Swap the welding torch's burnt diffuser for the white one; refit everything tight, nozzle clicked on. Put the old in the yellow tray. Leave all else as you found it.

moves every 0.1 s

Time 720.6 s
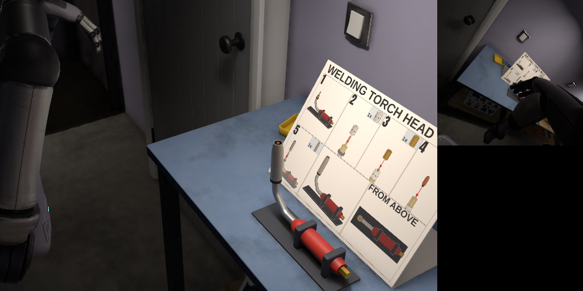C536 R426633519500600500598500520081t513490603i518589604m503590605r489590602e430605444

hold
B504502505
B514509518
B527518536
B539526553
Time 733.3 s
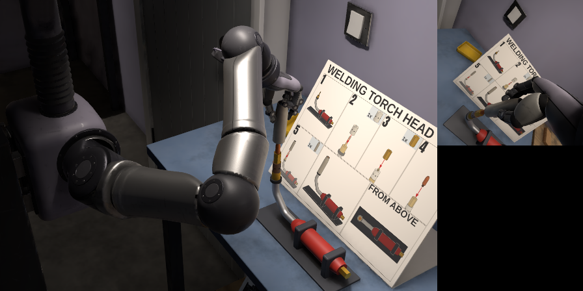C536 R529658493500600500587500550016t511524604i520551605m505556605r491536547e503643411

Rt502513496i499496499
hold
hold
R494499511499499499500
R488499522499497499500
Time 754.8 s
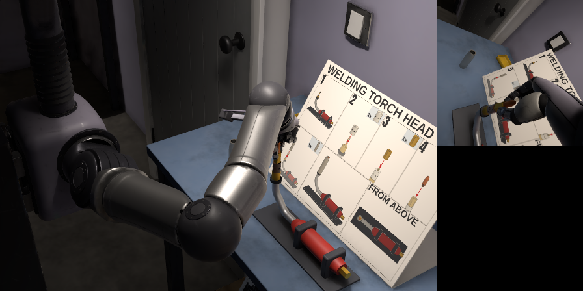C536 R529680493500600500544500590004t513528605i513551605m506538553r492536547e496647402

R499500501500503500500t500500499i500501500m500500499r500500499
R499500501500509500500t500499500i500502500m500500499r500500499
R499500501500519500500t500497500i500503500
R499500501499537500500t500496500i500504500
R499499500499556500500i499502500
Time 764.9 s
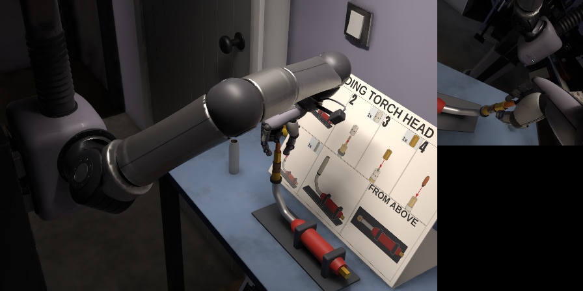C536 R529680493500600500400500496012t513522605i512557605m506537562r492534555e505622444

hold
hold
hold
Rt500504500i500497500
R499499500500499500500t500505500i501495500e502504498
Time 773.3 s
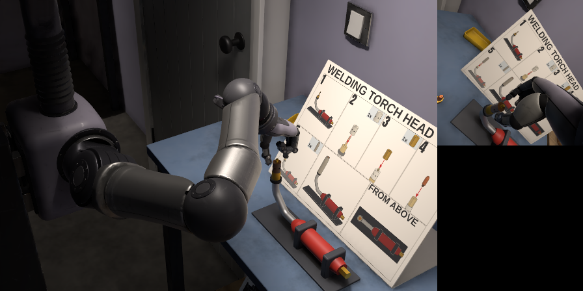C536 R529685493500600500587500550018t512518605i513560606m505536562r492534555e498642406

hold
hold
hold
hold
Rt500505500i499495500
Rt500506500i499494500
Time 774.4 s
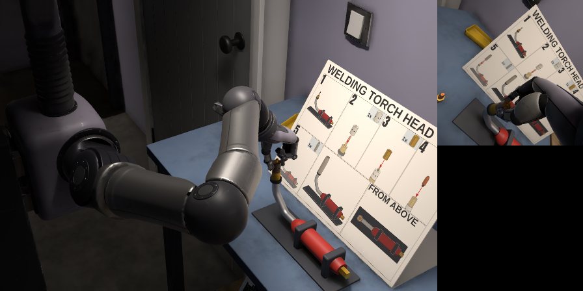C536 R529687493500600500587500550007t512525605i513552607m505537562r492534555e499643406

Rt501509497i501490496m500500498r500500499
Rt501515495i502485494m500500497r500500497
Rt502515494
Rt501514496i502487496m500500497
R499498500t501510497i502491497r500500498
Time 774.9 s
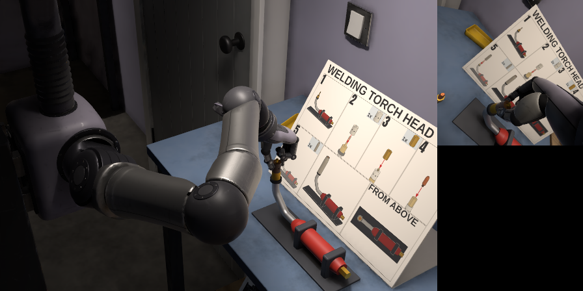C536 R529688493500600500587500550005t513526604i513551606m505537559r492534552e499643406

R499495500t500508498i501492498m500500497r500500498
R499486501r500500498
R499477501m500500497r500500498
R499469504
R498467509500499500500i502490497r500501498
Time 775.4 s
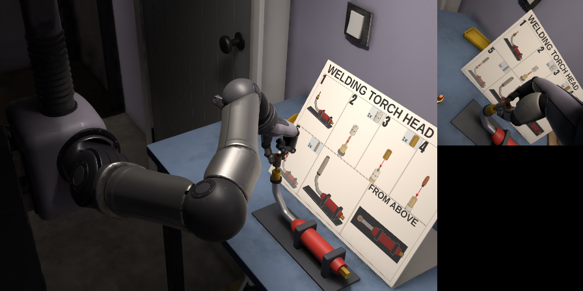C536 R529682493500600500587500550005t513526604i513552606m505537555r492534550e498641406

R496475525500497500500m500501498
R494486543500495500500t501509498
R492496560500493500500r500501499
R491501570500492500500t501510497i501490496
R489503574500491500500t500511497i501488496m500500499
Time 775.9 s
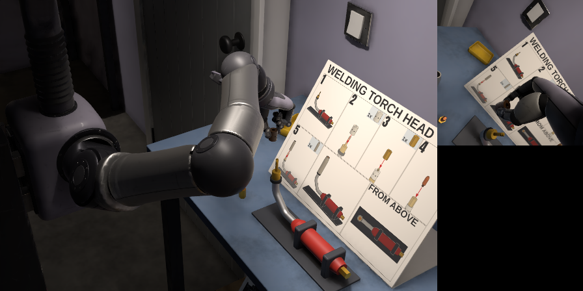C536 R528676506500600499584500554006t513526605i514551606m505538554r492536548e501629420

R489503576501491500500t501513496i502487495
R489503576501491500500t501514495i503486495r500500499
R491504576501491500500t501516495i503485495
R496507576501491500500i502485494
R503510574501491499500
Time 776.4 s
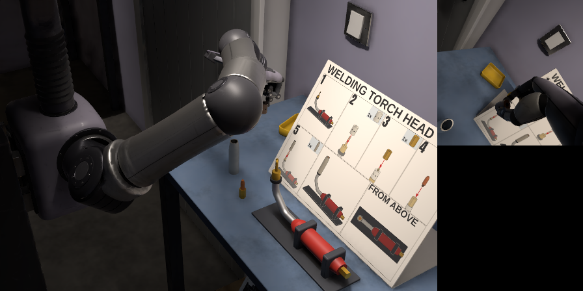C536 R525678537500600499576501565005t513527604i514551606m505538553r492536547e505622447

R515515571501492499500
R526520565
R539525557
R547528548
R553531541
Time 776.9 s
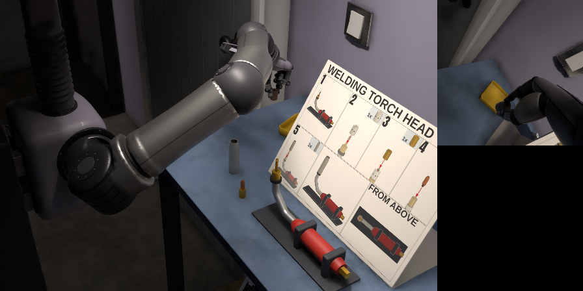C536 R535685562500600499572501570005t513527605i513551605m505538553r492536547e508631471

R555535536
R549542529
R540549522
R527547513
R515540507
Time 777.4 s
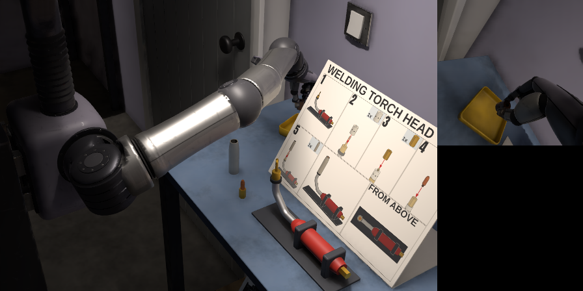C536 R551699573499600500571501570005t513527605i513551605m505538553r492536547e508649487

R507526502
hold
hold
hold
hold
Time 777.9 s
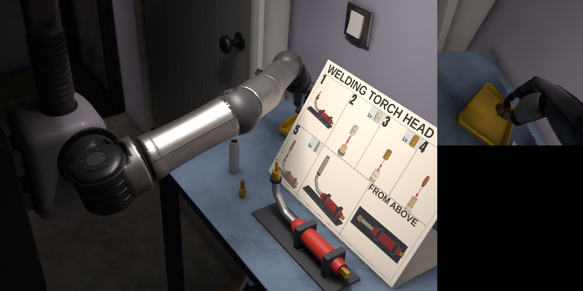C536 R554708574500600500572500570005t513527605i513551605m505538553r492536547e508653489

hold
hold
hold
R499498498
hold
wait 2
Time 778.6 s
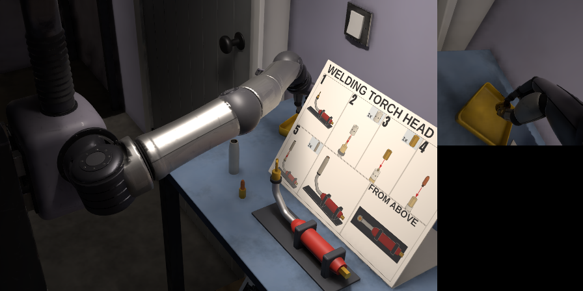C536 R554708573500600500572500570005t513527605i513551605m505538553r492536547e508653488

hold
R499508500
R499517500
R499524500
R499524500
R498519500
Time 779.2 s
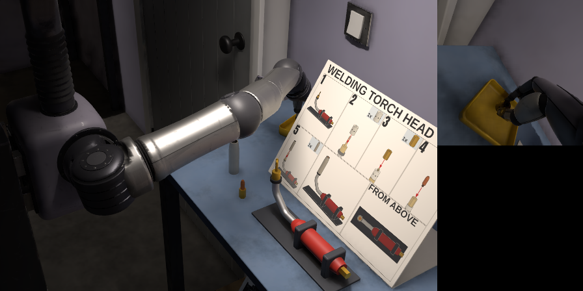C536 R554713573500600500572500570005t513527605i513551605m505538553r492536547e508656489

R499514500
hold
R499504500
Rt500515495
hold
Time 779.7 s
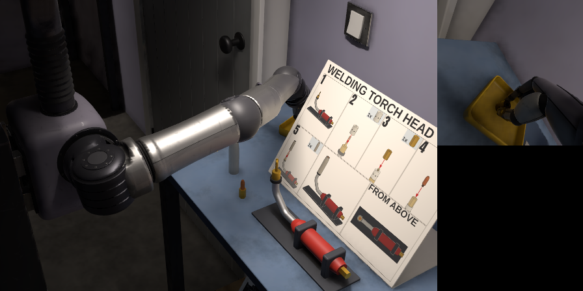C536 R554718573500600500572500570005t513527605i513551605m505538553r492536547e508658489

hold
Rt500508498i501492498
R499499500500501500500t501500500i500499500
Rt501498500i500501500
Rt500497500i500502500
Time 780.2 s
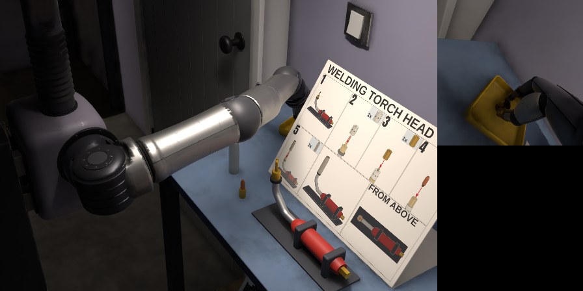C536 R554718573500600500572500569007t513525605i513552606m505538553r492536547e508658490

R499499500500501500500t500497500i500504500
R498497500500502500500t500494500i500508500m500500502r500499502
R498489500t500495500i500506500m500501503r500499504
R498479499500502500500m500499504r500499504
R499473496500509500500m500500505r500499505
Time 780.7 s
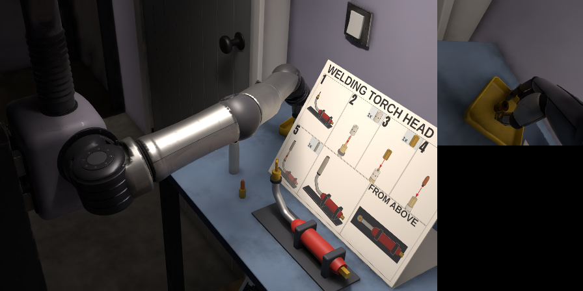C536 R554716573500600500573500568017t513519605i513559606m505538555r492535550e508656489

R500472492500517500500m500500505r500499505
R501476489500526500500
R501480488500529500500m500500502
R500485489500527500500m500500501
R499489492500522500500r500500501
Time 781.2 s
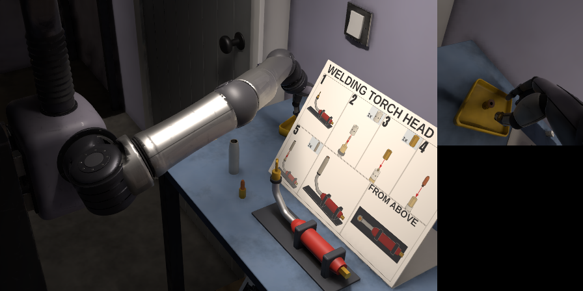C536 R555707570500600500590500544018t513519605i513560606m505538560r492534555e506649490

R499493495500514499500m500500501
hold
hold
Rm500499501
hold
hold
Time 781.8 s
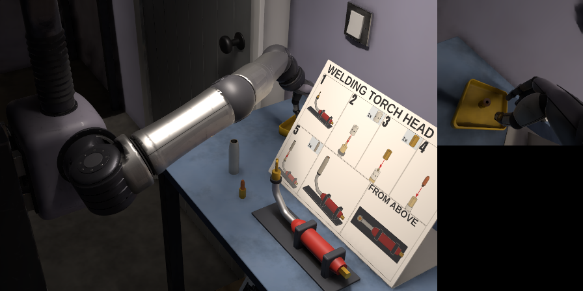C536 R555706569500600500595500533017t513519605i513560606m505537562r492534556e505648491

R500499496500506500500m500500501
R501500493500513500500
R502501488500523500500
R502502484500530500500
R503502482500535500500
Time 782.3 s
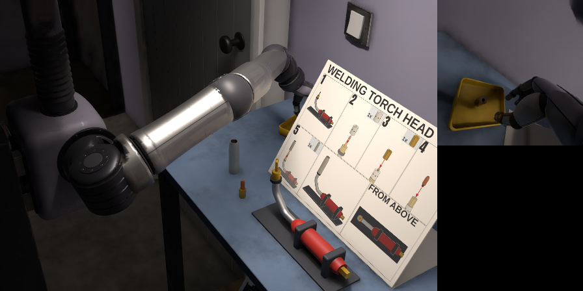C536 R556706566500600500599500514017t513519605i513560606m505537563r492534556e504648493

R502502482500535500500
R502501484500530500500
R501501488499523500500
R500501492499514500500
hold
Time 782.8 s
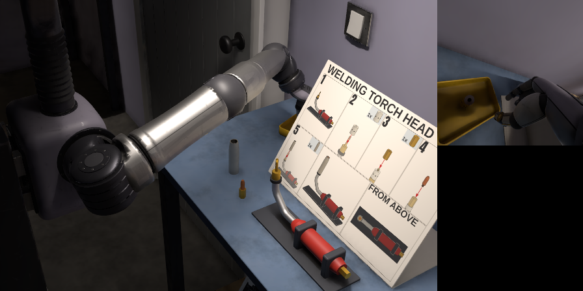C536 R557707560500600500598500478017t513519605i513560606m505537563r492534556e501651497

R499499498500503499500
hold
hold
R499499500500500500500
hold
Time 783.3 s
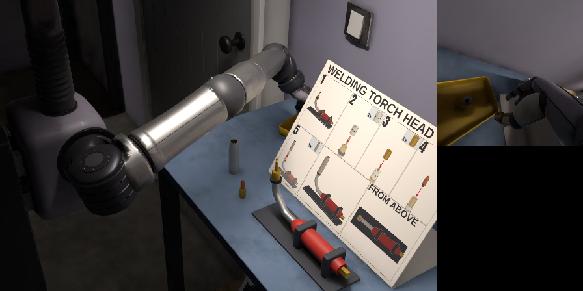C536 R557707560500600500597500474017t513519605i513560606m505537563r492534556e501651498

hold
R499499500
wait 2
R499499499 B500501500
R500499498
R500499497 B500502500
R501499497 B500503500
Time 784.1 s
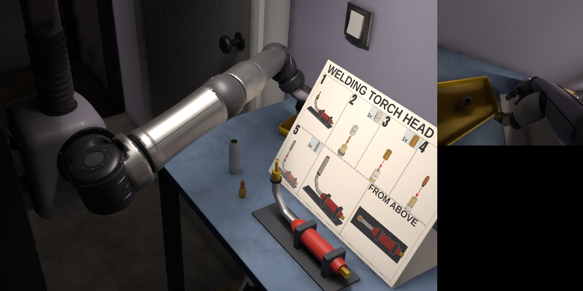C536 R557707560500600500597500474017t513519605i513560606m505537563r492534556e501651498

R501499495 B500504500
R501499495 B501505500
R502499494 B501505500
R502499494 B500506500
R503499493 B500506500
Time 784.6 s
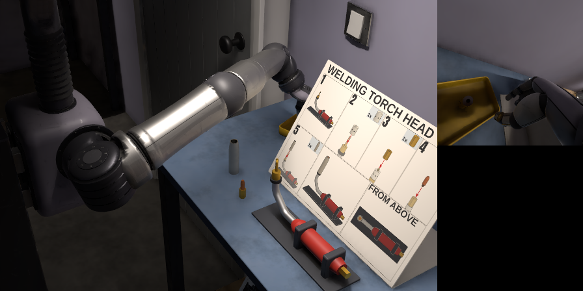C536 R557707560500600500597500474017t513519605i513560606m505537563r492534556e501650498

R502498492 B501507500
R503499491 B501507500
R504500491 B500508500
R504499490 B500509500
R504498488 B501510500
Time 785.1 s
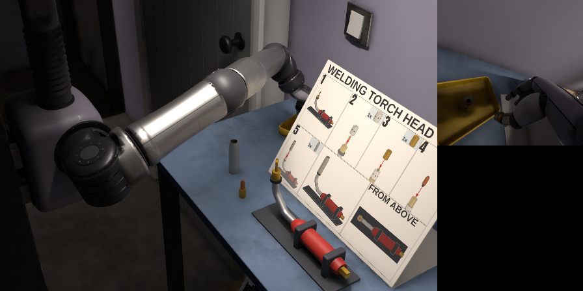C536 R557707560500600500597500474017t513519605i513560606m505537563r492534556e501648498

R504498488 B501510500
R505500488 B501510500
R506500487 B501511500
R505499486 B501511500
R506499486 B501512500
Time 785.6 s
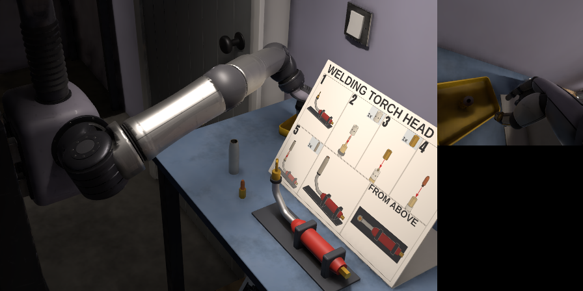C536 R557707560500600500597500474017t513519605i513560606m505537563r492534556e501646499

R506498485 B501513500
R507499484 B501513500
R506499484 B501513500
R507499483 B501514500
R507499482 B501515499
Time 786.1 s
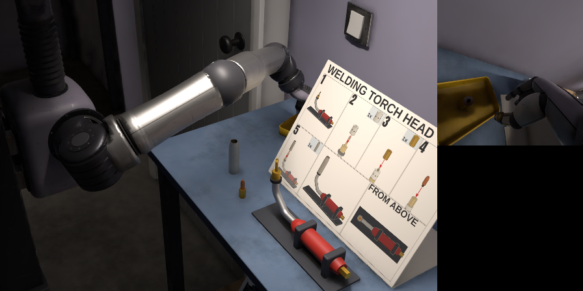C536 R557707560500600500597500474017t513519605i513560606m505537563r492534556e501644500

R507499483 B501515500
R507499482 B501515500
R508499481 B501516500
R508499481 B502516500
R508499481 B502516500
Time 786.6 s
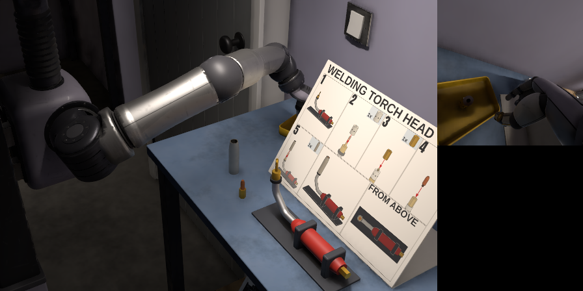C536 R556707560500600500597500474017t513519605i513560606m505537563r492534556e499642501

R509499481 B501517500
R509499479 B501517500
R508498479 B501517500
R508499479 B502517500
R510500478 B502518500
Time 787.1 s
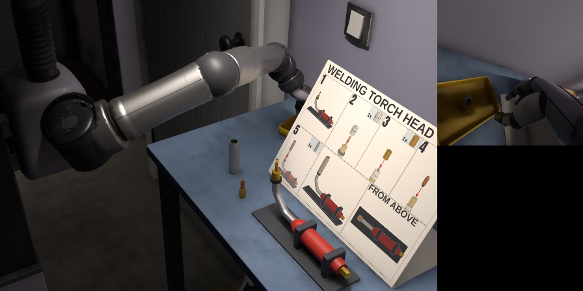C536 R556707560500600500597500474017t513519605i513560606m505537563r492534556e497641503

R510499479 B502518500
R509499479 B501519499
R509498478 B501519499
R509498478 B501519500
R509499478 B501518500
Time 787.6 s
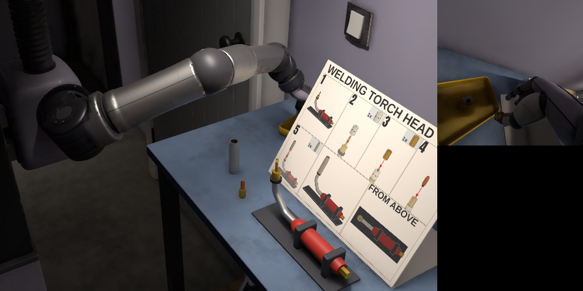C536 R556707560500600500597500474017t513519605i513560606m505537563r492534556e495640505

R510499478 B502518500
R510499477 B502519500
R510499478 B502519500
R509499478 B501519500
R509498478 B501519500
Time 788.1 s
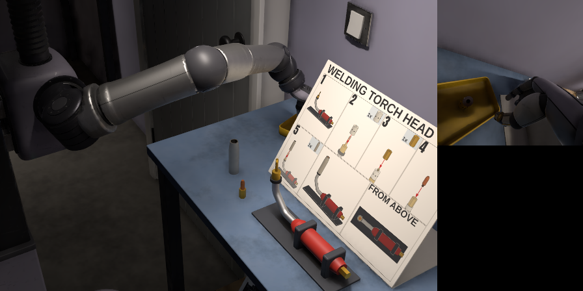C536 R557707560500600500597500474017t513519605i513560606m505537563r492534556e491640507

R510499477 B501519500
R510499477 B502518500
R510499478 B502518500
R510499478 B501519500
R509499479 B501519500
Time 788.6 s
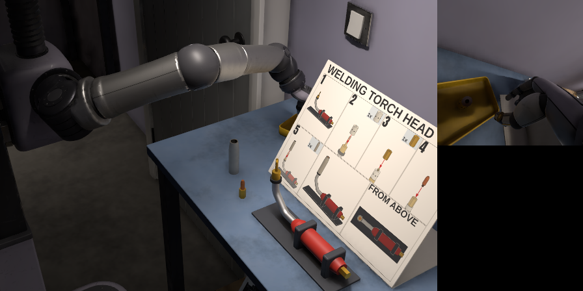C536 R557707560500600500597500474017t513519605i513560606m505537563r492534556e488640510

R508498479 B501518500
R509499479 B502518500
R510500478 B502518500
R509499479 B502518500
R509499479 B501517500
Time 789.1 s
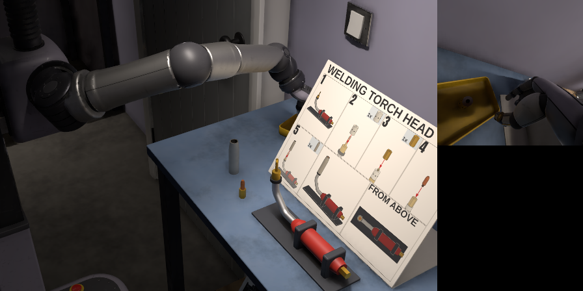C536 R557707560500600500597500474017t513519605i513560606m505537563r492534556e484641513

R508498479 B501517500
R509499479 B501517499
R509499480 B501517499
R509499481 B501516500
R508499481 B502516500
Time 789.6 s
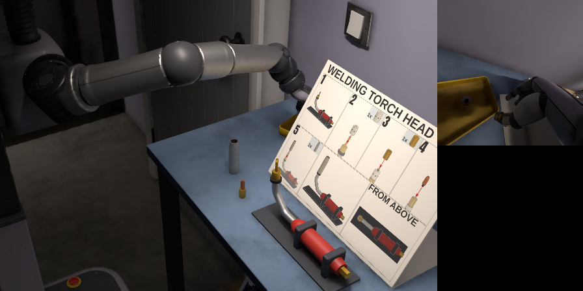C536 R557707559500600500597500474017t513519605i513560606m505537563r492534556e480642516

R507499481 B502515500
R508499482 B501515500
R507499483 B501515500
R507498483 B501515500
R506499484 B501514500
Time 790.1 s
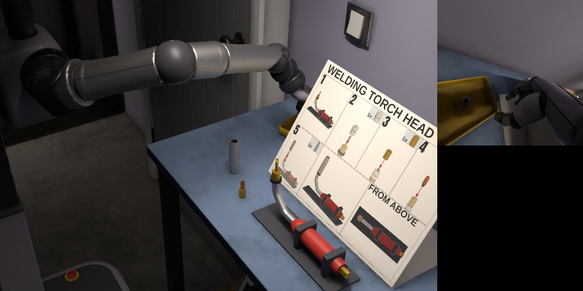C536 R557707559500600500597500474017t513519605i513560606m505537563r492534556e476643520

R507499484 B501513500
R507499484 B501512500
R506499485 B501512500
R506499486 B501512500
R505499487 B501512500
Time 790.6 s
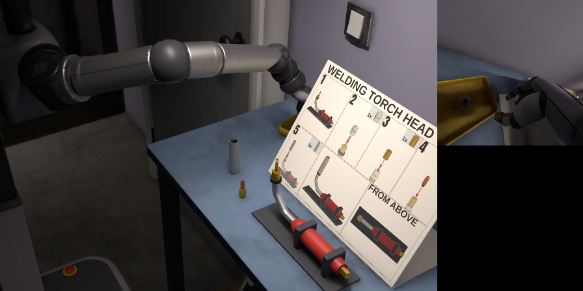C536 R557707559500600500597500474017t513519605i513560606m505537563r492534556e473644523

R505499488 B501511500
R505499488 B501510500
R504499488 B501509500
R504498489 B500509500
R504498490 B500508500
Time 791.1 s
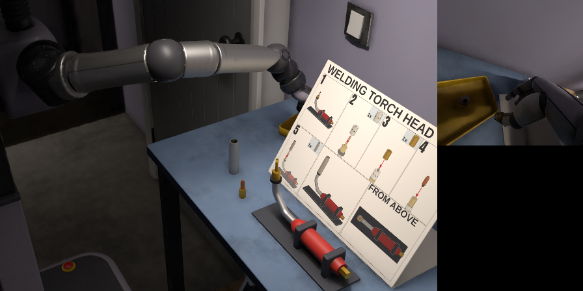C536 R557707559500600500597500474017t513519605i513560606m505537563r492534556e471645526

R503498491 B501508500
R503499491 B501507500
R503500492 B501507500
R503499493 B500506500
R502498494 B500505500
